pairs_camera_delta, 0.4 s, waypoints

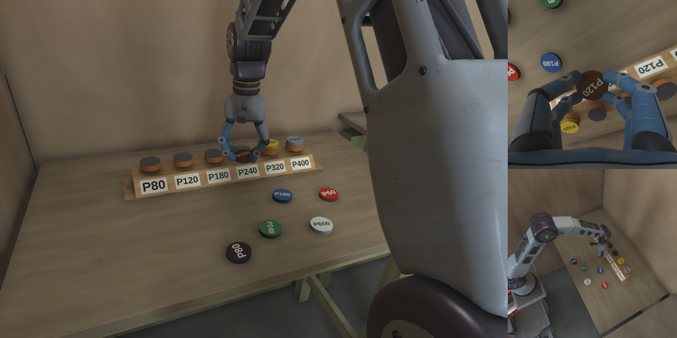R -25 -38 768, -6 87 50, -100 -7 2, 30, tips 19 -23 146, 18 23 145, -18 23 145, -18 -23 145. Camera 465, 6 -86 -50

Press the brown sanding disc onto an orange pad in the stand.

position x=-108 y=-20 z=+26 rotation rx=-0.4 ry=+11.9 rz=+7.4 grip=-15 thumb thumb_x=-1 thumb_y=+19 thumb_z=-8 index index_x=+1 index_y=-28 index_z=-12 middle middle_x=+1 middle_y=-28 middle_z=-12 ring ring_x=+1 ring_y=+29 ring_z=-12
